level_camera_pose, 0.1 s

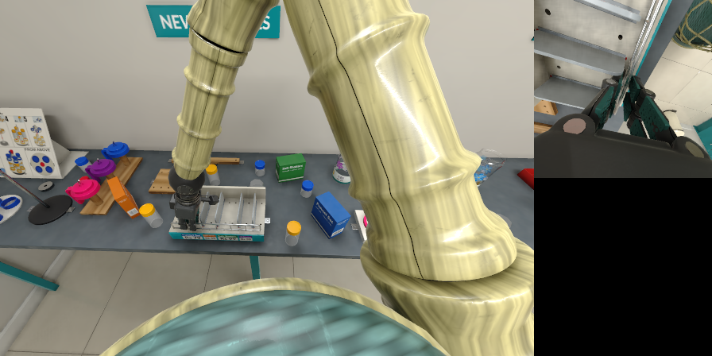R -258 598 353, -25 97 1, -3 0 -100, 14. Base. Camera 682, 0 73 68, 100 0 0
R436650338475597501497500400014 B500500500

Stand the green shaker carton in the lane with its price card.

R436642339
